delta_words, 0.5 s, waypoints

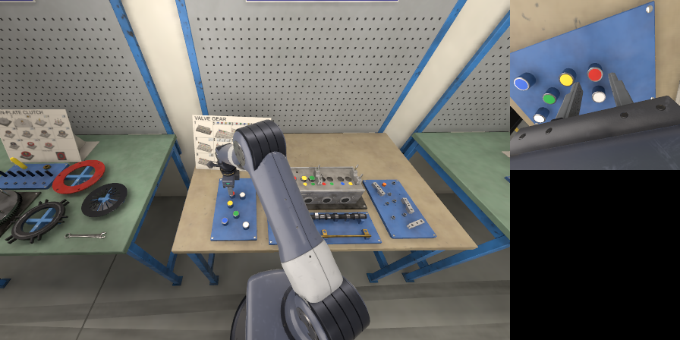R -113 709 520, 0 100 -1, -1 1 100, 45. Base. Head 0 48. Camera 778, 0 74 67, 100 0 0

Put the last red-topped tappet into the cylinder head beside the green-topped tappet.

R left 1 down 39 B500500500 E500500
